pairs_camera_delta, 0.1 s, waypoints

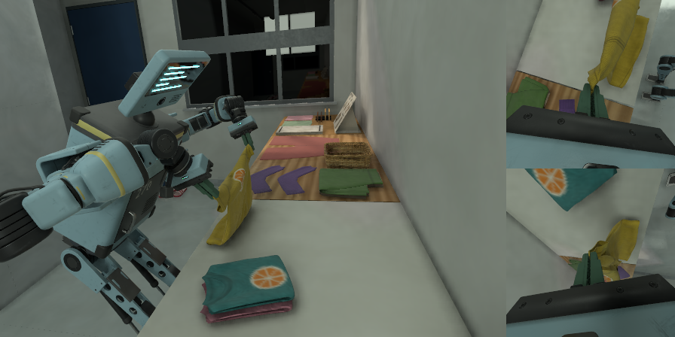R -108 67 852, 54 59 60, -84 34 42, 3. L -10 -83 1282, 33 90 -29, -88 40 24, 4. Base. Camera 556, -7 -95 -31

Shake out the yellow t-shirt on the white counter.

R: position x=+38 y=+30 z=+1 rotation rx=+1.5 ry=+1.6 rz=-3.6 | L: position x=+39 y=+29 z=+1 rotation rx=-2.7 ry=+0.6 rz=-2.8 grip=-3 | base forward=+0 left=+0 turn_left=+0.0
